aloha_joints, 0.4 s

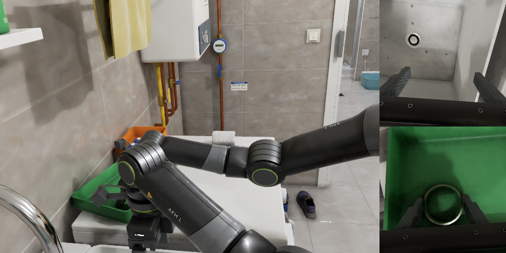R joints 57 21 42 11 -70 13, 791 -360 25, 49 -13 -86, -26 -97 0, 66. L joints 67 -18 53 0 -116 30, 615 -63 97, 0 0 -100, 0 -100 0, 110. Torso joints 680. Camera 433 402 573, 19 -90 -38, -98 -18 -6
[1.171, -0.319, 0.919, 0.004, -2.019, 0.523, 1.00, 0.987, 0.359, 0.741, 0.194, -1.225, 0.231, 0.60, 0.680]

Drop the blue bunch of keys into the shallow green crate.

[1.171, -0.319, 0.919, 0.004, -2.019, 0.523, 1.00, 0.986, 0.360, 0.742, 0.194, -1.225, 0.231, 0.72, 0.680]
